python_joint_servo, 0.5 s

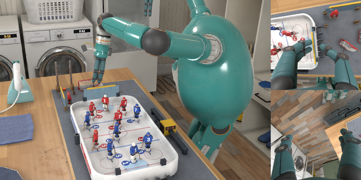R joints -22 123 71 108 -50 106 137, 309 -310 313, 1 0 -100, 0 100 0, 126, tips 0 -75 146, 12 74 147, -12 74 147. L joints 107 83 -81 111 -86 91 -22, 468 318 163, 17 18 -97, 30 -94 -12, 21, tips 0 20 146, 12 -18 147, -12 -19 147. Torso joints 469. Base. Camera 152 1571 718, 11 -90 -43, -99 -13 1
right.servo_j([-0.380, 2.155, 1.242, 1.884, -0.877, 1.858, 2.395])
right.gripper.move(0.126)
right.move_thumb(0.000, -0.075, 0.146)
right.move_index(0.012, 0.074, 0.147)
right.move_middle(-0.012, 0.074, 0.147)
left.servo_j([1.863, 1.444, -1.405, 1.933, -1.507, 1.595, -0.389])
left.gripper.move(0.021)
left.move_thumb(0.000, 0.020, 0.146)
left.move_index(0.012, -0.018, 0.147)
left.move_middle(-0.012, -0.019, 0.147)
torso.move(0.469)
base.move(0.000, 0.000, 0.000)

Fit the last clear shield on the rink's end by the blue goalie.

right.servo_j([-0.382, 2.155, 1.241, 1.884, -0.877, 1.857, 2.394])
left.servo_j([1.865, 1.179, -1.411, 1.448, -1.447, 1.614, -1.357])
left.gripper.move(0.022)
left.move_index(0.012, -0.019, 0.147)
